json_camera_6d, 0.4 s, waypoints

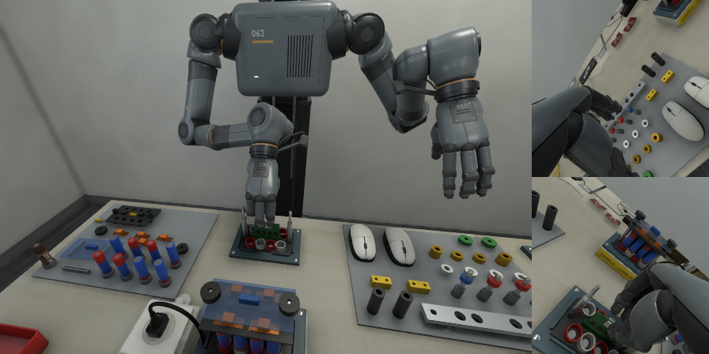R 5 94 545, 1 87 50, -15 49 -86, 10, tips 16 34 123, 25 60 124, 6 60 125, -13 40 66. L 360 -12 474, 30 76 58, 21 -64 74, 96, tips 17 13 122, 29 -106 123, 6 -107 125, -18 -107 121. Base. Camera 1190, -2 -85 -52
{"right": {"position": [0.005, 0.094, 0.545], "rotation": [0.989, 0.062, -0.136, -0.149, 0.492, -0.858], "gripper": 0.010, "thumb": [0.016, 0.034, 0.123], "index": [0.025, 0.060, 0.124], "middle": [0.006, 0.060, 0.125], "ring": [-0.013, 0.040, 0.066]}, "left": {"position": [0.360, -0.012, 0.474], "rotation": [-0.932, 0.097, 0.349, 0.210, -0.640, 0.739], "gripper": 0.096, "thumb": [0.017, 0.013, 0.122], "index": [0.029, -0.106, 0.123], "middle": [0.006, -0.107, 0.125], "ring": [-0.018, -0.107, 0.121]}, "base": [0.000, 0.000, 0.000]}

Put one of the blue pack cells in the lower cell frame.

{"right": {"position": [-0.009, 0.067, 0.524], "rotation": [0.999, -0.036, 0.030, 0.044, 0.498, -0.866], "gripper": 0.020, "thumb": [0.016, 0.028, 0.123], "index": [0.026, 0.065, 0.124], "middle": [0.006, 0.065, 0.125], "ring": [-0.013, 0.040, 0.066]}, "left": {"position": [0.360, -0.012, 0.474], "rotation": [-0.932, 0.098, 0.349, 0.210, -0.640, 0.739], "gripper": 0.096, "thumb": [0.017, 0.013, 0.122], "index": [0.029, -0.106, 0.123], "middle": [0.006, -0.107, 0.125], "ring": [-0.018, -0.107, 0.121]}, "base": [0.000, 0.000, 0.000]}
